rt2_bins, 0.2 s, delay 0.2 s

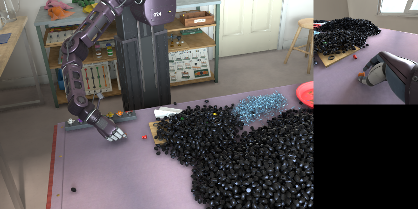R 405 -383 14, -3 62 -79, 100 4 0, 9, tips 13 24 105, 13 54 105, 6 37 62, -9 33 55, -18 33 50. Base. Camera 1402 -781 733, -76 42 -49, 52 85 -7

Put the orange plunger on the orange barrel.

0 128 127 128 129 128 144 228 128 128 128 128 128 128 128 128 128 128 128 128 128 128 128 128 128 128
